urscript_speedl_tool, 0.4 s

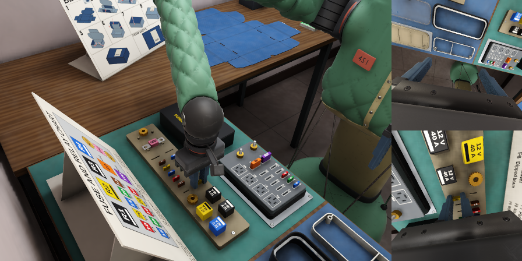R 28 653 526, 0 100 1, -80 0 -60, 18. L 356 407 329, 0 100 0, -62 0 79, 110. Camera 686, 2 68 74, 100 -3 0

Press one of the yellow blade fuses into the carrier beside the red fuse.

speedl(in_tool([0.005, -0.010, -0.058, 0.00, 0.00, 0.00]), a=5) # right
rq_move(233) # right
speedl(in_tool([0.000, 0.000, 0.000, 0.00, 0.00, 0.00]), a=5) # left
rq_move(0) # left
